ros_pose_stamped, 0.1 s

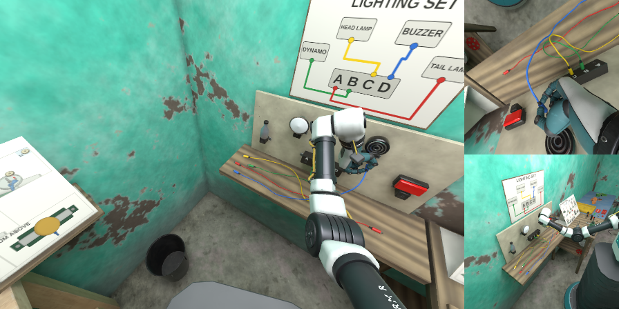R 578 -345 204, 4 -91 -41, 16 41 -90, 1, tips 18 34 106, 19 57 108, 7 45 63, -10 43 56, -22 42 51. Base. Head 13 41. Camera 94 16 648, 71 17 -68, 22 -98 -1
pose: {position: {x: 0.5775, y: -0.3449, z: 0.2043}, orientation: {x: 0.057, y: 0.837, z: -0.541, w: 0.063}}
gripper: {position: 0.0015}
thumb: {thumb_x: 0.0176, thumb_y: 0.0342, thumb_z: 0.1062}
index: {index_x: 0.0188, index_y: 0.0566, index_z: 0.1079}
middle: {middle_x: 0.0065, middle_y: 0.0448, middle_z: 0.0628}
ring: {ring_x: -0.0100, ring_y: 0.0433, ring_z: 0.0559}
little: {little_x: -0.0218, little_y: 0.0418, little_z: 0.0511}
base: {forward: 0.0000, left: 0.0000, turn_left: 0.000}
head: {pan: 0.219, tilt: 0.714}

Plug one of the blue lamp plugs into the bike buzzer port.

pose: {position: {x: 0.5844, y: -0.3476, z: 0.2053}, orientation: {x: 0.044, y: 0.840, z: -0.537, w: 0.064}}
gripper: {position: 0.0000}
thumb: {thumb_x: 0.0180, thumb_y: 0.0385, thumb_z: 0.1041}
index: {index_x: 0.0197, index_y: 0.0516, index_z: 0.1049}
middle: {middle_x: 0.0065, middle_y: 0.0448, middle_z: 0.0627}
ring: {ring_x: -0.0101, ring_y: 0.0436, ring_z: 0.0557}
little: {little_x: -0.0212, little_y: 0.0410, little_z: 0.0514}
base: {forward: -0.0001, left: 0.0000, turn_left: 0.000}
head: {pan: 0.219, tilt: 0.716}
